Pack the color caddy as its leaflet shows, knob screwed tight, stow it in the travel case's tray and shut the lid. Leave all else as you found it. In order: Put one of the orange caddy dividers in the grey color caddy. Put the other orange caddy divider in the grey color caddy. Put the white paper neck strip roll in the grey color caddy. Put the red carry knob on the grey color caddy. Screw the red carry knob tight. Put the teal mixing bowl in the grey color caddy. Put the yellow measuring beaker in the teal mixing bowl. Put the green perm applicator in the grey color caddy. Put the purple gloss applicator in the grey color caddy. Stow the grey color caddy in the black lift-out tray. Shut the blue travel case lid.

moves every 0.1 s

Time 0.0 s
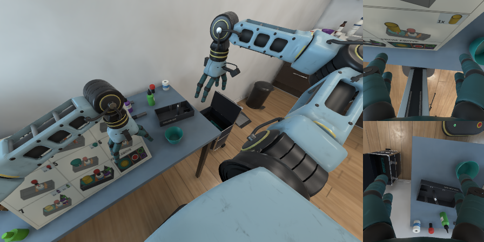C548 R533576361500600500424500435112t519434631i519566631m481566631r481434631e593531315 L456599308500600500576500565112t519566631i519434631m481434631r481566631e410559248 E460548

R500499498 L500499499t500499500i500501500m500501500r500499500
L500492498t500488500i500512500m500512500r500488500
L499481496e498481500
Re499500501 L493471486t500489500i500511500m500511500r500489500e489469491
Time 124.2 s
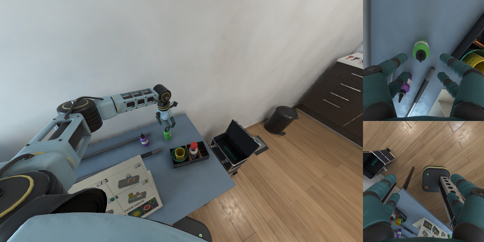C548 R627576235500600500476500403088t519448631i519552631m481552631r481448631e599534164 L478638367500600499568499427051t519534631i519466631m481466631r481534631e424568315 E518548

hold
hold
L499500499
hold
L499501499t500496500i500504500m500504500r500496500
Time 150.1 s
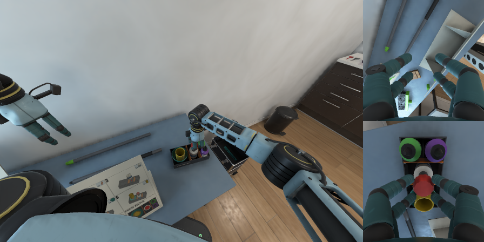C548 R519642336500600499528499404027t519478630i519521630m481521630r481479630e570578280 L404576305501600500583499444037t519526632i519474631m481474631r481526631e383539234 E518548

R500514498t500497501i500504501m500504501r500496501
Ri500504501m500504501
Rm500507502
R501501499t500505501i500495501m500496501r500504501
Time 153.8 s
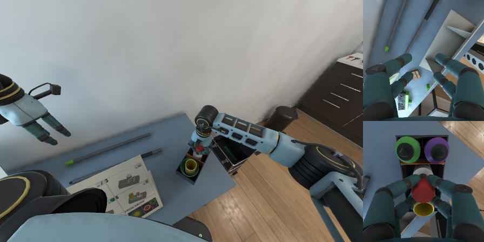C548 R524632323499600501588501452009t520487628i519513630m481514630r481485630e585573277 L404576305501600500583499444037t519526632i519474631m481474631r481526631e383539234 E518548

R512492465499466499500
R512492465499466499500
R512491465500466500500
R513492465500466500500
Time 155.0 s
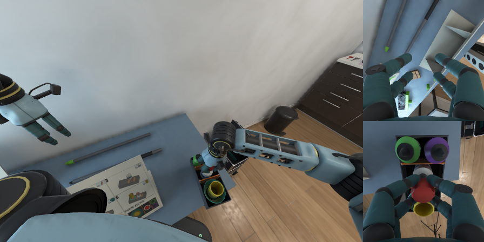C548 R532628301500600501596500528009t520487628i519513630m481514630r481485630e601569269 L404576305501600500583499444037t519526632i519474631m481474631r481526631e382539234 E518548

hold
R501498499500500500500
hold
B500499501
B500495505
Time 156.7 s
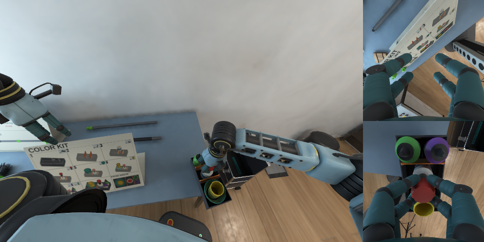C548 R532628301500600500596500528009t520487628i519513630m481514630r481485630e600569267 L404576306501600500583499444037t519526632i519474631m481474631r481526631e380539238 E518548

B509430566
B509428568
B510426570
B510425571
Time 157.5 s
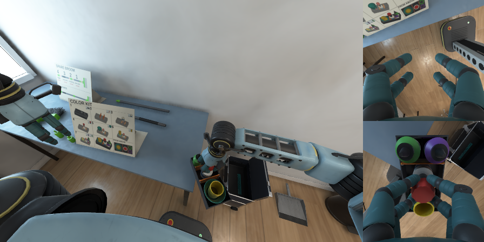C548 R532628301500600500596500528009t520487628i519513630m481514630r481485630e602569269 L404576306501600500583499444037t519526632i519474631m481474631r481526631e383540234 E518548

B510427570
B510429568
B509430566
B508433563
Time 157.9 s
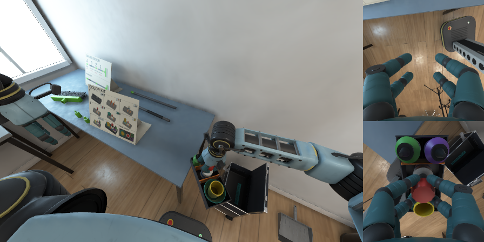C548 R532628301500600500596500528009t520487628i519513630m481514630r481485630e601569269 L404576306501600500583499444037t519526632i519474631m481474631r481526631e382539234 E518548

B508437560
B507441556
B507445552
B506450548
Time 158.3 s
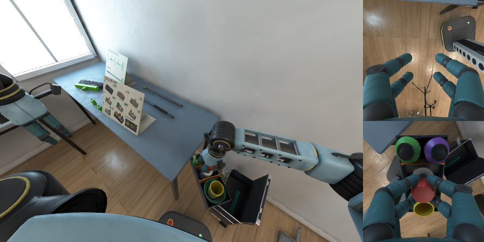C548 R532628301500600500596500528009t520487628i519513630m481514630r481485630e599569268 L404576306501600500583500444037t519526632i519474631m481474631r481526631e380540237 E518548

B505455543
B504460538
B503465533
B503471527
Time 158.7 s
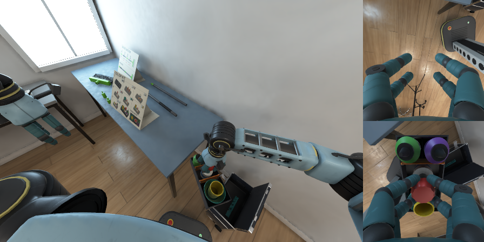C548 R531628301500600500596500528009t520487628i519513630m481514630r481485630e600569269 L404576306501600500583500444037t519526632i519474631m481474631r481526631e381539236 E518548

B502477522
B501483516
B501489510
hold
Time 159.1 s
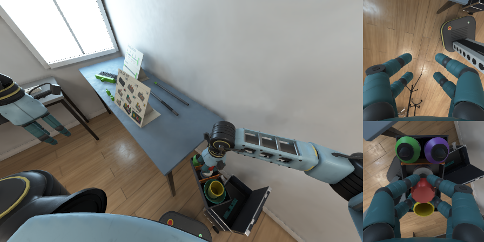C548 R531628301500600500596500528009t520487628i519513630m481514630r481485630e600569269 L404576306501600500583500444037t519526632i519474631m481474631r481526631e382540234 E518548

hold
hold
hold
hold
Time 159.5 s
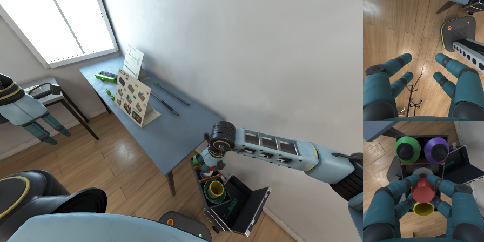C548 R532628301500600500596500528009t520487628i519513630m481514630r481485630e602569269 L404576305501600500583499444037t519526632i519474631m481474631r481526631e383539234 E518548

hold
hold
hold
R500501499e499503501 L500503499e500503501
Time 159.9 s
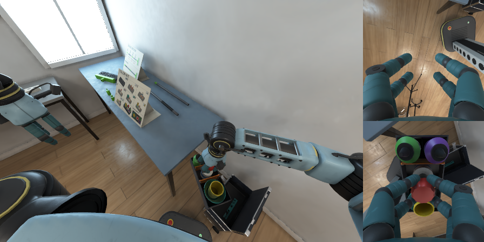C548 R532628301500600500596500528009t520487628i519513630m481514630r481485630e601569269 L404576305501600500583499444037t519526632i519474631m481474631r481526631e382539234 E518548

R500505499e500507501 L500507498e500508501
R500511498e500513500 L501513498e500514501
R501517498e500518500 L501518498e500519501
R501522498e500524500 L501523498e500524501
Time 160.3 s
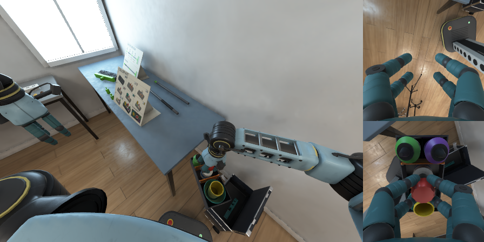C548 R532628301500600500596500528009t520487628i519513630m481514630r481485630e601568269 L404576306501600500583499444037t519526632i519474631m481474631r481526631e383538234 E518548

R501528499e500528500 L500529498e500528501
R500532499e499531500 L500534498e500530500
R500532499e499531500 L500534499e500529500
R500529498e500530500 L501531498e500529500
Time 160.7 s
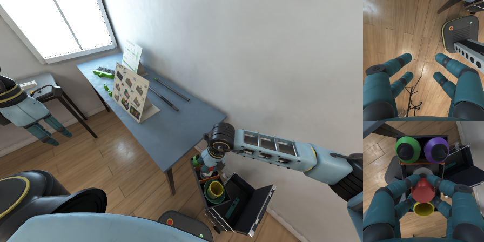C548 R532630301500600500596500528009t520487628i519513630m481514630r481485630e601569269 L404578306501600500583499444037t519526632i519474631m481474631r481526631e383538234 E518548

R501528498e500529500 L501530498e500529500
R501528498e500529500 L501529498e500529500
R501527499e500528500 L501528498e500529501
R500527499e500528500 L501528498e500529501
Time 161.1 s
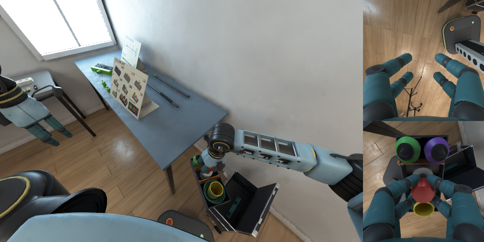C548 R532630301500600500596500528009t520487628i519513630m481514630r481485630e601570269 L404578306501600500583499444037t519526632i519474631m481474631r481526631e383539233 E518548

R500525499e500527501 L501527498e500529501
R500526499e500529500 L500528498e500529501
R501525498e500528500 L500527498e500529501
R501527498e500529500 L500528499e500529501
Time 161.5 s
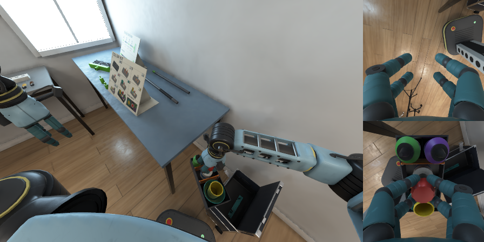C548 R532630301500600500596500528009t520487628i519513630m481514630r481485630e601570269 L404578305501600500583499444037t519526632i519474631m481474631r481526631e383540233 E518548

R501528498e500529500 L501529499e500530501
R500529499e500530500 L501530499e500530501
R500529499e500530500 L501530498e500530501
R500527499e500529500 L501528498e500530501
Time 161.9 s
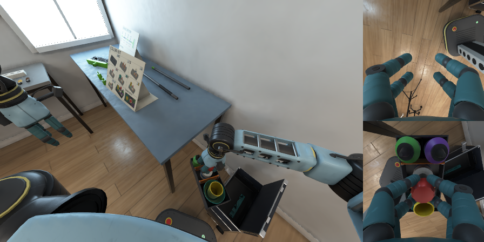C548 R532630301500600500596500528009t520487628i519513630m481514630r481485630e601569269 L404578306501600500583499444037t519526632i519474631m481474631r481526631e383538233 E518548

R501526499e500528500 L500528498e500530501
R501525499e500528500 L500527498e500529501
R501525499e500527500 L500527499e500529501
R500526499e500528500 L501528499e500529501
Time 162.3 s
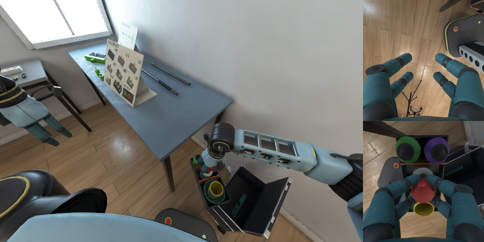C548 R532629301500600500596500528009t520487628i519513630m481514630r481485630e601569269 L404578306501600500583499444037t519526632i519474631m481474631r481526631e383538234 E518548

R500527499e500528500 L501528499e500529501
R500528499e500529500 L501529498e500529501
R501527499e500528500 L501528498e500529501
R501527499e500528500 L500528498e500529501
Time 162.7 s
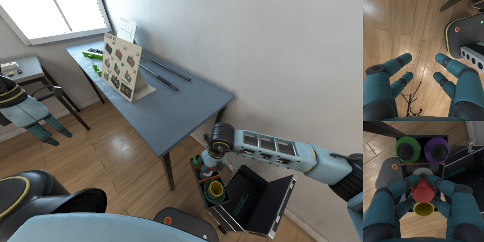C548 R532630301500600500596500528009t520487628i519513630m481514630r481485630e601569269 L404578305501600500583499444037t519526632i519474631m481474631r481526631e383538234 E518548

R501525499e500527500 L500526499e500528501
R500522499e500526501 L500523499e500528502
R500517499e500523501 L501519499e499525503
R500511499e500517501 L501513498e499519502
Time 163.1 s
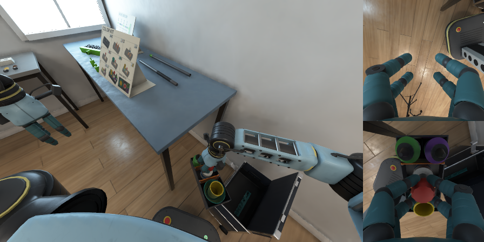C548 R532628301500600500596500528009t520487628i519513630m481514630r481485630e601569269 L404576306501600500583499444037t519526632i519474631m481474631r481526631e383539234 E518548

hold
hold
hold
hold
E499500
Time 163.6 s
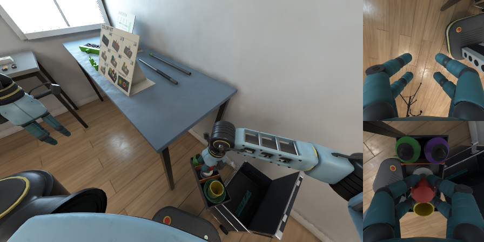C548 R532628301500600500596500528009t520487628i519513630m481514630r481485630e601569269 L404576305501600500583499444037t519526632i519474631m481474631r481526631e382540234 E518548

L500500499 E483504
E454511
E419520
E388527
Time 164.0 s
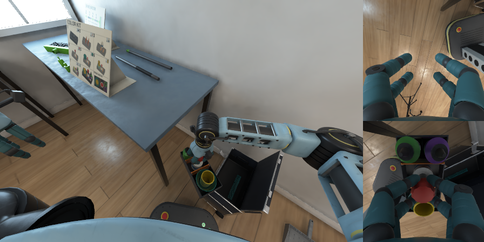C550 R521627305500600500591500542009t520487628i519513630m481514630r481485630e594569284 L394575291501600500590499457037t519526632i519474631m481474631r481526631e383539217 E509550

E370531
E367532
R501498499 E381528
E410521
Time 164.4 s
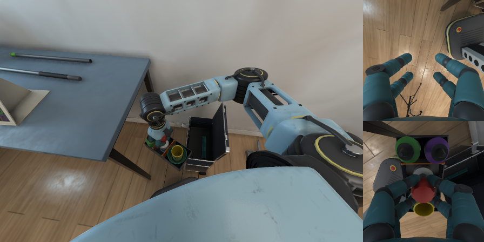C558 R476625305500600500552500585009t520487628i519513630m481514630r481485630e549566328 L379573222500600501599499514037t519526632i519474631m481474631r481526631e411536155 E475558

hold
hold
hold
hold
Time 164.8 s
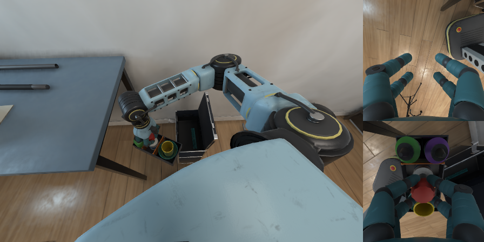C560 R468624302500600500541500591009t520487628i519513630m481514630r481485630e537566334 L381572207500600501596499527037t519526632i519474631m481474631r481526631e422536145 E468560

hold
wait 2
R508502507500505500500
R516507516500510500500
R527514529500518500500
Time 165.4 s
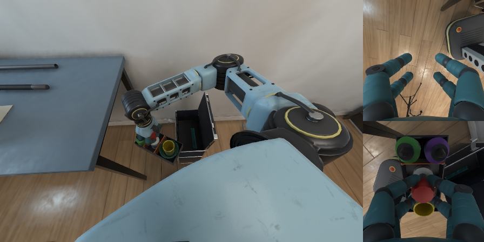C560 R470626305500600500546500589009t520487628i519513630m481514630r481485630e539566335 L381572207500600501596499527037t519526632i519474631m481474631r481526631e422536145 E468560

R535519538500523500500
R540523545500527499500
R543524548500529499500
R544525549500530499500
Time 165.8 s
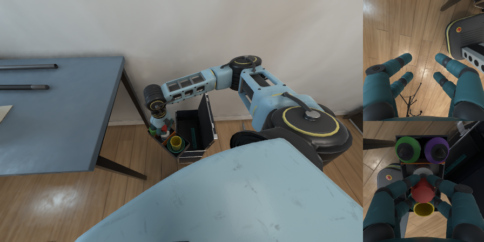C560 R482634318501600499570500572009t520487628i519513630m481514630r481485630e553567335 L381572207500600501596499527037t519526632i519474631m481474631r481526631e422536145 E468560

R545525550500531499500
R545525550501531499500
R545525550501531499500
R545525549501530499500
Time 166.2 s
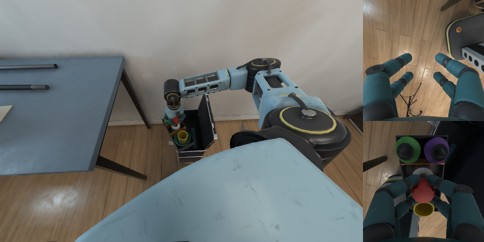C560 R494641332501600499588500548009t520487628i519513630m481514630r481485630e567568332 L381572207500600501596499527037t519526632i519474631m481474631r481526631e422536144 E468560

R545525549501530499500
R544526549501530499500
R541528546501528499500
R531534534501521499500
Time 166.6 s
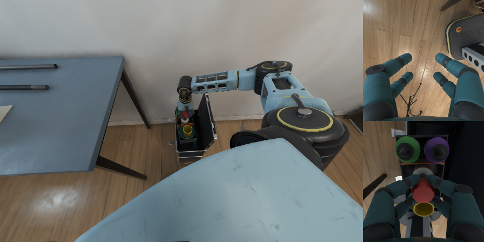C560 R507650348502600498599498517009t520487628i519513630m481514630r481485630e575568329 L381572207500600501596499527037t519526632i519474631m481474631r481526631e422536144 E468560

R519541520
R509547509501506500500
R503549503e483519500
R501550500e481520499
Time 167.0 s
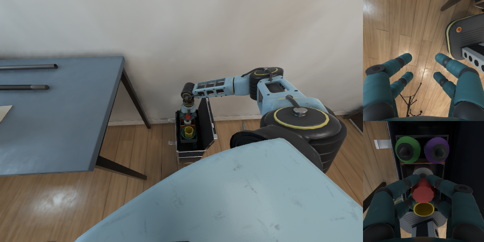C560 R512665353502600498600498506009t520487628i519513630m481514630r481485630e573573328 L381572207500600501596500527037t519526632i519474631m481474631r481526631e422536144 E468560

R500548498e480521498
R499542498e481520497
R499533498
R499520498
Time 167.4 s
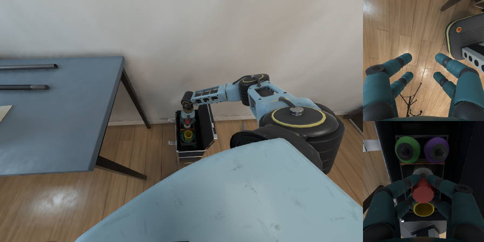C560 R512681353502600498600498505009t520487628i519513630m481514630r481485630e567580328 L381572207500600501596500527037t519526632i519474631m481474631r481526631e422536144 E468560

hold
R499502499
hold
hold
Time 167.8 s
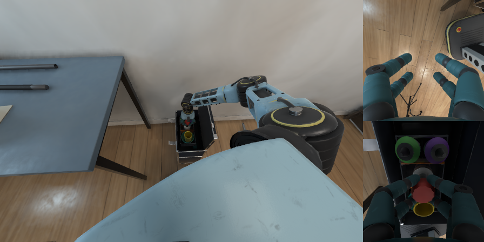C560 R512683353502600499600498505009t520487628i519513630m481514630r481485630e565581327 L381572207500600501596500527037t519526632i519474631m481474631r481526631e422536144 E468560

hold
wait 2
R500498499
R499499499
hold
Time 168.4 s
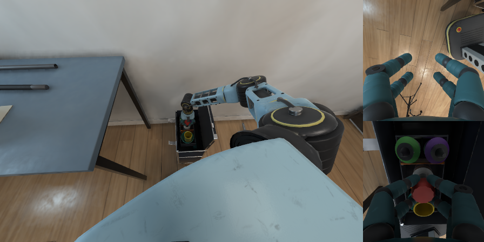C560 R512683353502600499600498506009t520487628i519513630m481514630r481485630e565581327 L381572207500600501596500527037t519526632i519474631m481474631r481526631e422536144 E468560

hold
hold
R497504499
R494512499501500500500
R493523498
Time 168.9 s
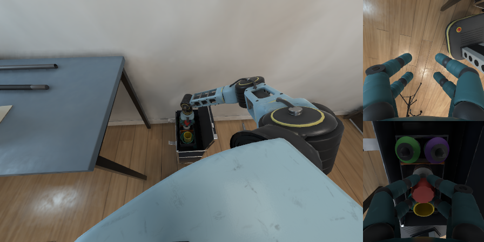C560 R511684353502600499600498506009t520487628i519513630m481514630r481485630e564582327 L381572207500600501596500527037t519526632i519474631m481474631r481526631e422536144 E468560

R494530499
R495533499
R495533499
R496529499
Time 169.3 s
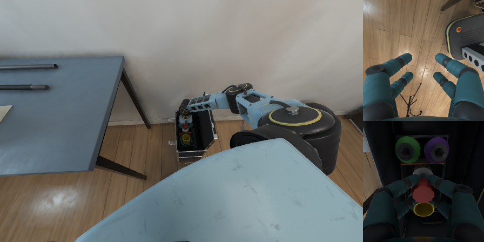C560 R509695353502600499600498506009t520487628i519513630m481514630r481485630e556589324 L381572207500600501596500527037t519526632i519474631m481474631r481526631e422536144 E468560

R498524499
R500515500
R500507500
hold
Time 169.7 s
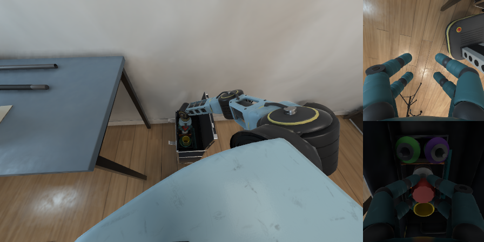C560 R509702353502600499600498506009t520487628i519513630m481514630r481485630e551593322 L381572207500600501596500527037t519526632i519474631m481474631r481526631e422536144 E468560

hold
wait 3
R500499500
R500501500
R500502500
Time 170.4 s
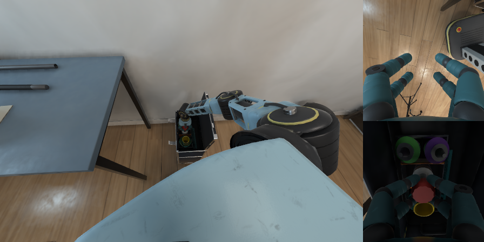C560 R508702353502600499600498506009t520487628i519513630m481514630r481485630e551593321 L381572207500600501596499527037t519526632i519474631m481474631r481526631e422536144 E468560

R500502500
R500501499
R501501500
R501502500
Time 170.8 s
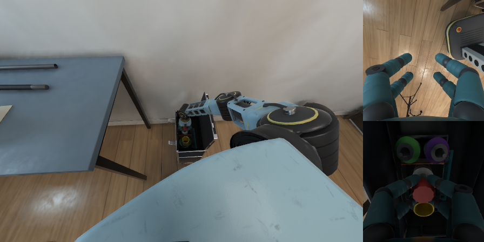C560 R508704353502600499600498506009t520487628i519513630m481514630r481485630e550594321 L381572207500600501596499527037t519526632i519474631m481474631r481526631e422536144 E468560

R501502500
R500498500
hold
hold
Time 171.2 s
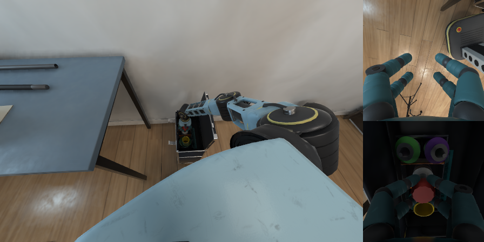C560 R508704353502600499600498506009t520488628i519513630m481514630r481485629e549594321 L381572207500600501596499527037t519526632i519474631m481474631r481526631e422536145 E468560

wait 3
R501498500
R501500500t499525485m500460469r500540470
Rt499518491i500470481m500469480r500532481
Rt499502499i500491495m500490495r500510495
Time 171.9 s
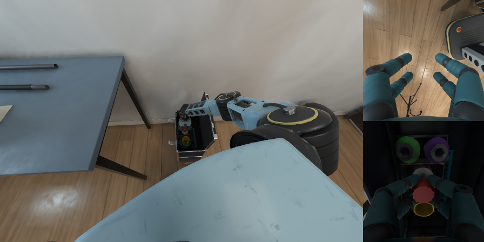C560 R508704353502600499600498506009t520487628i519513630m481514630r481485630e549594321 L381572207500600501596499527037t519526632i519474631m481474631r481526631e422536145 E468560

Rt499490502i500509501m500508500r500493501
Rt499488503i500512502m500510501r500491502
Rt499488503i500513502m500511501r500491502
Ri500510501r500491501
